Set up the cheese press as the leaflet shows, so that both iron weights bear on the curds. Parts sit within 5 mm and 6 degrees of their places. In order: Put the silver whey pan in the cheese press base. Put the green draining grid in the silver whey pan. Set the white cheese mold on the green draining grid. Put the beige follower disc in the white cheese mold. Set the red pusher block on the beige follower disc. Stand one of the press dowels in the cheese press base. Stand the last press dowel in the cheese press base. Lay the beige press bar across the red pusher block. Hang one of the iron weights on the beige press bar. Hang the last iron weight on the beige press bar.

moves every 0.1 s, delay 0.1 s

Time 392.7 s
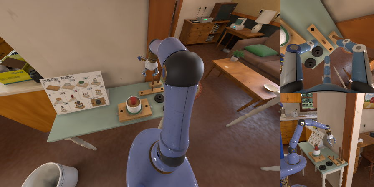C551 R521621400497594533584485552058t500463646i532518646m468518646e526543300

R527501546502510501500
R525501543502509501500
R519501532502507500500
R512500520502505500500
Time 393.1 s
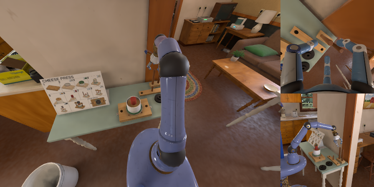C551 R531621416500594534590485541058t500463646i532518646m468518646e527550312

R506499510
hold
hold
hold
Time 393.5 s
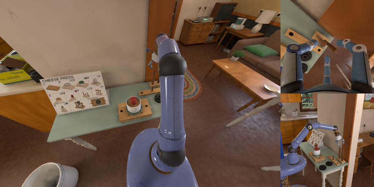C551 R533621420501594535591485538058t500463646i532518646m468518646e527554317

hold
R499504501t500502500i499499500m502499500
R499510501t500507500i494496500m504498500
R499518501t500504500i492496500
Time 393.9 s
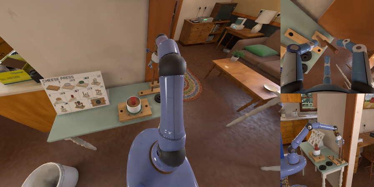C551 R533623420501594535591485538054t500465646i531517646m469518646e527554317

R499524500t500504500i497498500m504498500
R500523500t500504500i497498500m504498500
R500519500m504498500
R500513500t500502499i497498499m503498499
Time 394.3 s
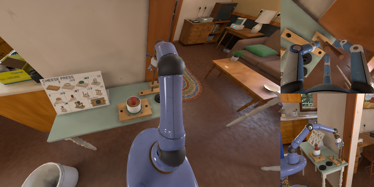C551 R533632420501594535591485538043t500471646i525514646m474515646e527555318

R500509499t500508497i488493496m512493496
R500505499t500501500i499500500m502499500
Rt500506499i493497498m507496498
R500500500t500496502i505503502m495503502
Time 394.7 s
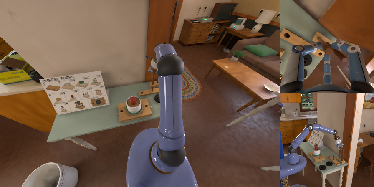C551 R533635420501594535591485538032t500475645i520511645m480512645e527555319

hold
Rt500499501i502501502m499501502
Rt500503501i498499501m502499501
hold
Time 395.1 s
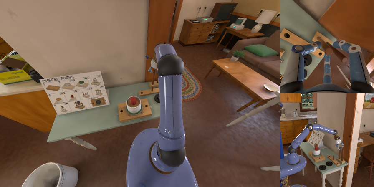C551 R533635420501594535591485538035t500474646i522512646m478513647e527556319

Rt500504500i497498500m504497500
Rt500505500i496498500m504497500
Rt500505500m504497500
Rt500505500i496498500m504498500
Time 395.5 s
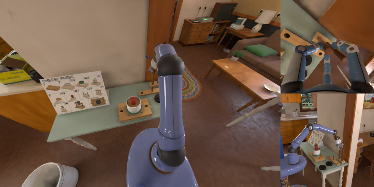C551 R533635420501594535591485538024t500480647i518510646m483510647e527556319

Rt500505500i496498500m505498500
Rt500505500i496498500m505497500
Rt500505498i494496497m507496497
Rt500514492i481489488m519489488
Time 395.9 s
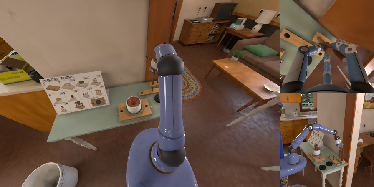C551 R533635420501594535591485538020t500483647i516510647m485509648e527556319

Rt500523485i471483478m529483477
R500499500t500525484i469482476m530482475
R500493500t500524485i470483477m529482476
R500486500m528482477
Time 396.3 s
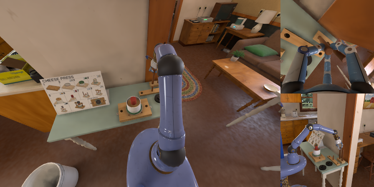C551 R533634420501594535591485538016t500485646i515509646m487508646e527555319

R500473499
R497464498500498500500t500523486
R487466490499492499500
R477476482498486499500
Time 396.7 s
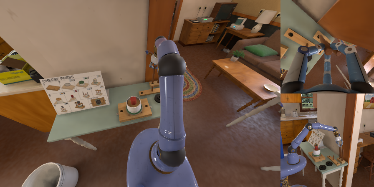C551 R530621418499594535589485543016t500485646i514509645m487508646e527553315

R471485477498482499500
R469492476497480499500
R468495476497480499500
R467495475497481499500
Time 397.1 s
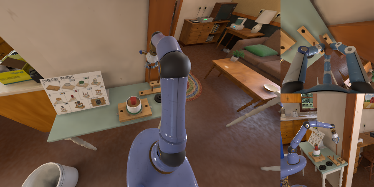C551 R517617408492595531573485566016t500485646i514509645m487508646e526547308

R465495472497481499500
R463496469497481500500
R460497465497483500500
R459497463497485500500
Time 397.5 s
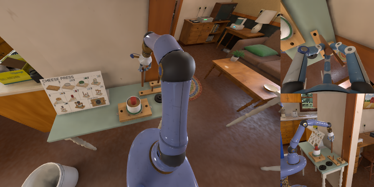C551 R501615395485596524553487584016t500485646i514509645m487508646e525543300

R459497461498489500500
R460498460499492501500
R461500458
R462501457499498500500
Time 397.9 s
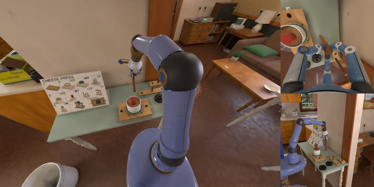C551 R484615378482596522542488590016t500485646i514509645m487508646e523539289

R464502456
R466504455i472483479m528481477
R470507452
R475510451499500501500
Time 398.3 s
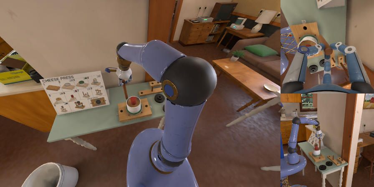C551 R470616361483596521541488590016t500484646i514509645m487508646e523537281

R482512454
R489513460
R493512472
R497509484
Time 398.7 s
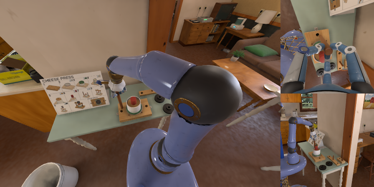C551 R463621342482596521542488590016t500484646i514509645m487508646e525535272

hold
R500501498
hold
hold
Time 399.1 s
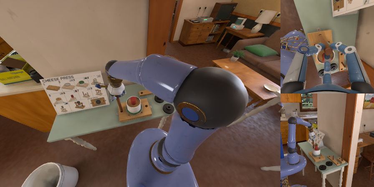C551 R463623340482596521542488590016t500484646i514508645m487508646e526535270

R500503502499500500500
R500506502
R500506502
R501504500
